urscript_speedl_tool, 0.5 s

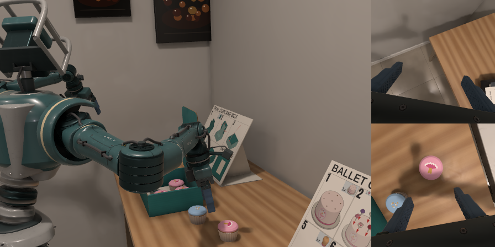R 43 436 919, 17 98 1, 11 -1 -99, 76. L -468 260 1551, 16 88 45, 95 -1 -33, 110. Base. Camera 557, -1 21 98, 100 5 0

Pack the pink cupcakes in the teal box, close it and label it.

speedl(in_tool([0.050, 0.003, 0.089, 0.00, 0.00, 0.00]), a=5) # right
rq_move(79) # right
speedl(in_tool([0.000, 0.000, 0.000, 0.00, 0.00, 0.00]), a=5) # left
rq_move(0) # left
set_base([0.000, 0.000, 0.000])
